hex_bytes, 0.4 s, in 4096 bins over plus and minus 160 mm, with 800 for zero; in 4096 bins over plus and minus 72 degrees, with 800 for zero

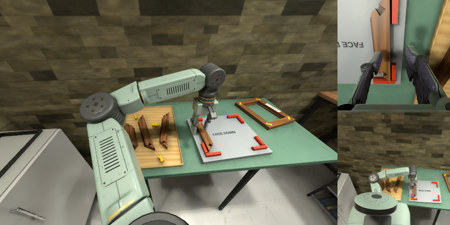R 144 409 407, 0 100 1, -99 0 -16, 45. Base. Camera 490, 0 62 78, 100 0 0

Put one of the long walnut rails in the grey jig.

67DD197B87FE805777A07800800800
